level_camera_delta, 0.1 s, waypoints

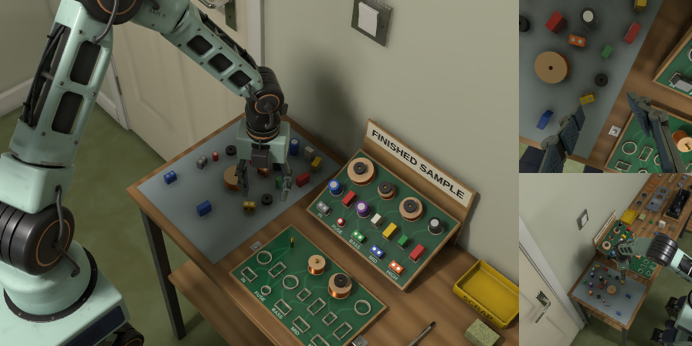R -4 1046 814, 1 100 0, 99 -1 -16, 70. Base. Camera 1131, -1 77 63, 100 1 0

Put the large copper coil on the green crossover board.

R441507581500433501500 B500500500
